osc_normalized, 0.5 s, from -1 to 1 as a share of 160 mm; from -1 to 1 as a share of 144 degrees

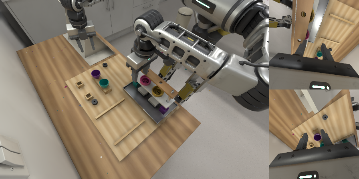R 578 -195 974, 0 -1 -100, -99 11 0, 44. L 442 98 1007, 1 -7 -100, 96 29 -1, 50. Base. Camera 627 380 1398, -28 -49 -83, -89 46 3

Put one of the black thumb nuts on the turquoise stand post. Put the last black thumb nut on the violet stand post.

[-0.237, 0.006, -0.375, 0.001, 0.001, 0.136, 0.19, 0.613, -0.239, -0.322, -0.064, -0.031, 0.097, 0.20, 0.000, 0.000, 0.000]
